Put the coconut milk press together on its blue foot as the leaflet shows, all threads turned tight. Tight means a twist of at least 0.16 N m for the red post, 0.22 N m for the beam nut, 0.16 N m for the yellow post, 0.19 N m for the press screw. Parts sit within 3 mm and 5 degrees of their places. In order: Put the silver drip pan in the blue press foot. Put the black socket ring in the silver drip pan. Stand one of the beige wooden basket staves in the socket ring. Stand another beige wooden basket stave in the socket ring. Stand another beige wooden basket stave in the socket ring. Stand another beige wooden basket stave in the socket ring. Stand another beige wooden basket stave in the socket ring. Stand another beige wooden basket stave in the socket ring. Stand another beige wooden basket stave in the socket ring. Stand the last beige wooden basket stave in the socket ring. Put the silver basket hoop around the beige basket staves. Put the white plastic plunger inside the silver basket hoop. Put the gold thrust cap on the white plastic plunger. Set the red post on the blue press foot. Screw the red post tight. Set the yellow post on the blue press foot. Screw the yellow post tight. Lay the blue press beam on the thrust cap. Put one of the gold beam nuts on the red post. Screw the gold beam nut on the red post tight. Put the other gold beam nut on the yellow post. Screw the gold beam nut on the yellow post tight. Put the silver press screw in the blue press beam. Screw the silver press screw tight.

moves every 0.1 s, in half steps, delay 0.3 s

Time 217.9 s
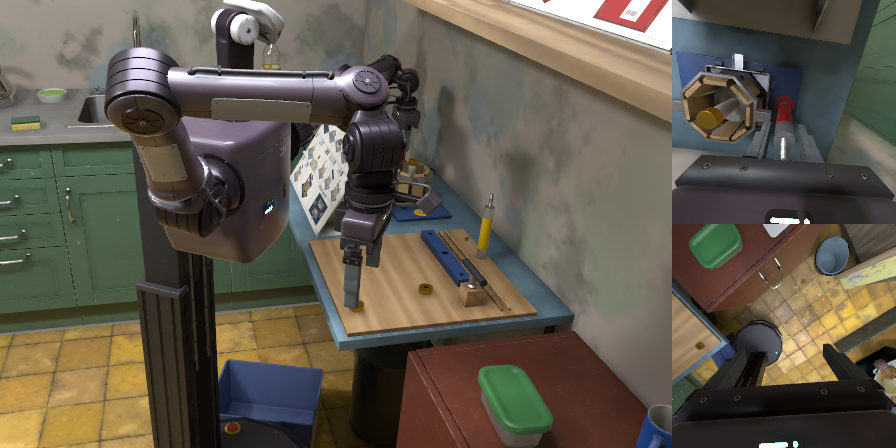C527 R516628448500600500470500405110e440559450 L563676729500600500462500593036e513610666

L494498497500390500500
L496496499500390500500
L496496499500390500500
L499498499500390500500
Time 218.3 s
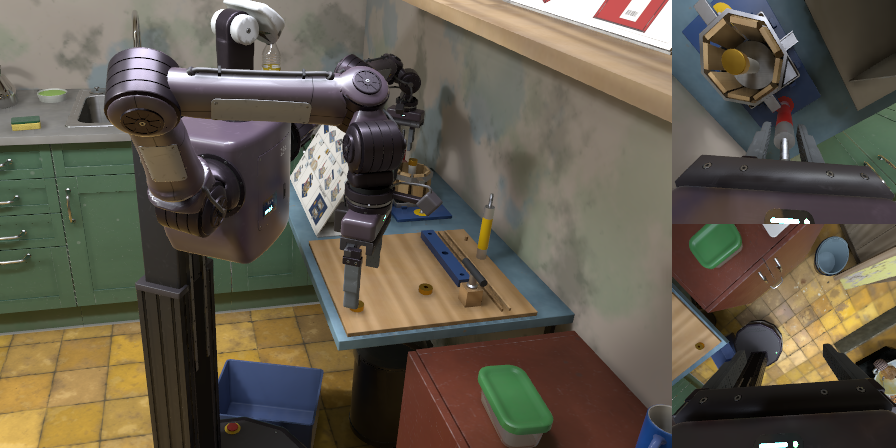C527 R516628448500600500470500405110e440559450 L563676728500600500405500533036e517603663

L499498499500390500500
L497498497501390499500
L497496497501390499500
L499496499500392500500
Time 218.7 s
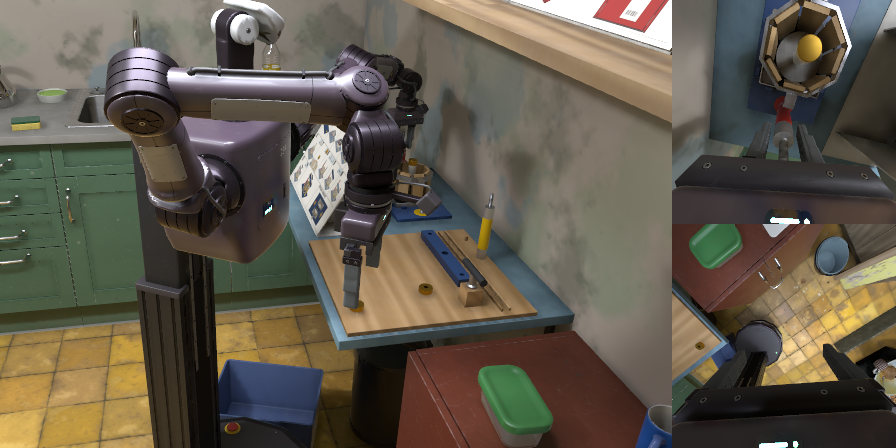C527 R516628448500600500470500405110e440559450 L563676729500600499414500450036e518596660

L497498500500392500500
L496498499500390500500
L497496500500390500500
L499496499500390500500
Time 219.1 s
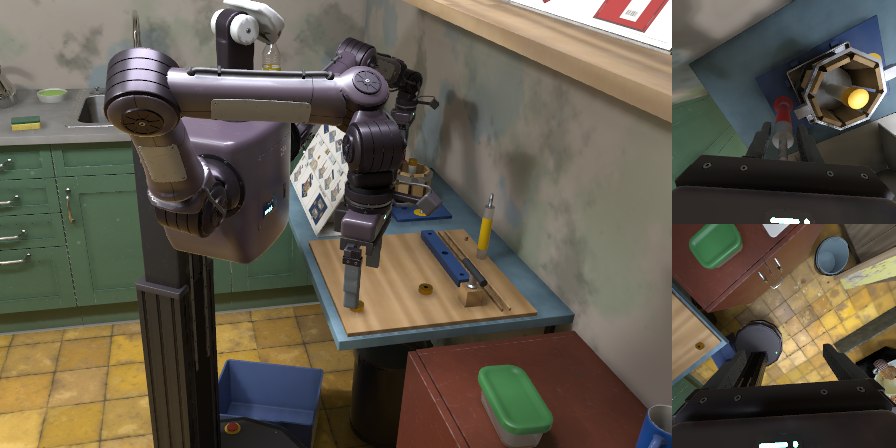C527 R516628448500600500470500405110e440559450 L563676728500600500481500402036e517590658

L497498497501390501500
L496498499501390501500
L497498500500390500500
L497498500500390500500
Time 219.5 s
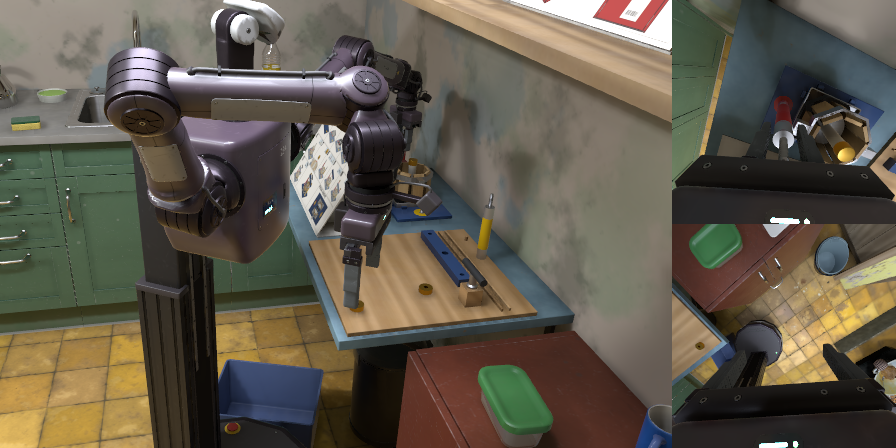C527 R516628448500600500470500405110e440559450 L563676729500600500562499422036e515588658

L496498499500390500500
L496498499500390500500
L497496497501398501500
L496496499501438501500
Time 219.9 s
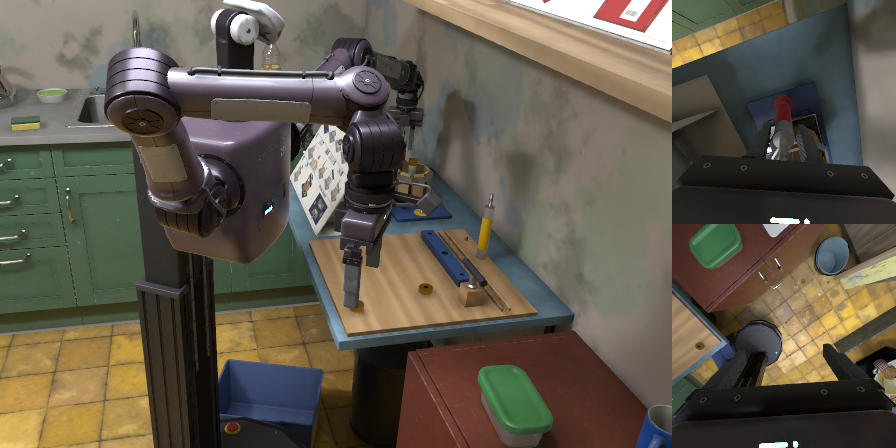C527 R516628448500600500470500405110e440559450 L563676729500600500600500495036e514589659

L496498499
hold
hold
L497498497500500500478
